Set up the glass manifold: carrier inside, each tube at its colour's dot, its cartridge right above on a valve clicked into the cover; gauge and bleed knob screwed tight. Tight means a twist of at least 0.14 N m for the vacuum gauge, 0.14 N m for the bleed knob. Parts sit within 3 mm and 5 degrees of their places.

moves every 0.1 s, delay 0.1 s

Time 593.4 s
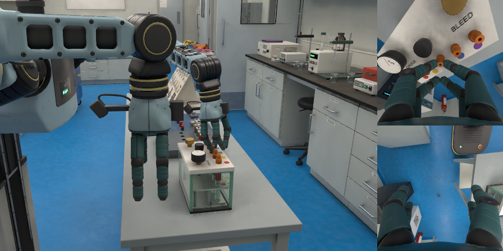C519 R483565380500600500493500600112t519434631i519566631m481566631r481434631e414509347 L520594483518598489549501587007t519512630i519489631m481493629r481508629e468531552

L499497501i501506498
Lt500497499i501506498
Li501506498
L499497501i501506498
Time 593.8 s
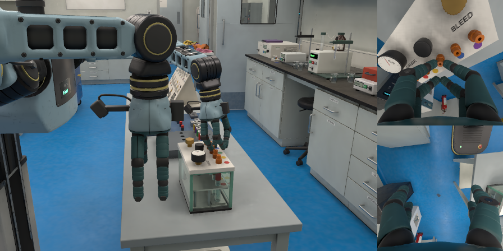C519 R483565380500600500493500600112t519434631i519566631m481566631r481434631e414509347 L520594483518598489549501587007t519512630i519488631m481493629r481508629e468531552

Li501506498
Li501506498
Li501507498r500498500
Li501507498m500502500
Li501507498
Lt500498500i501503499m500501500r500499500
Lt500499500i500500499m500500499r500500499
Lt500502500i500498500m500497500r500502500
Lt500504500i500496500m500495500r500505500
Lt500505500i500495500m500495500r500505500
Lt500503499i500495499m500494500r500506500
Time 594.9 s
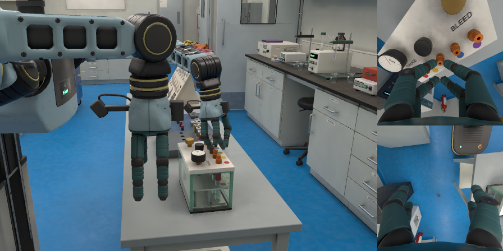C519 R483565380500600500493500600112t519434631i519566631m481566631r481434631e414509347 L520593483518598489549501587012t519514631i519486632m481491629r481509629e468530552

Lt500502500m500494501r500506501
Lm500495501r500505501
L498496501t500501501m500496501r500504501
L498489501
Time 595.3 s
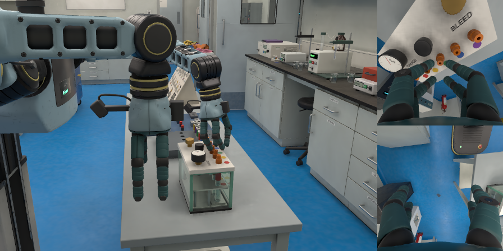C519 R483565380500600500493500600112t519434631i519566631m481566631r481434631e414509347 L520593483518598489549501587020t519518631i519482631m481484630r481516630e468530552

L499480506500499501500r500502501
L499473515500496501500
L498474531499491502500
L496483551499485503500e485491534
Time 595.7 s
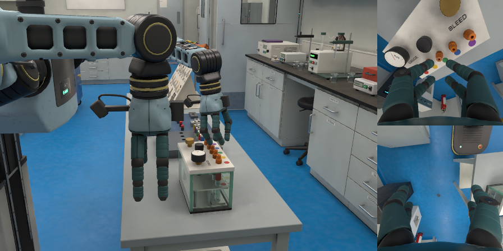C519 R483565380500600500493500600112t519434631i519566631m481566631r481434631e414509347 L520588484517598489548502588021t519518631i519481631m481482631r481518631e467528554

L496494567498480504500e478496544
L495505579498476506500e473501547
L495513584498472507500e469506547
Re502502499 L495517587498469507500e466507542
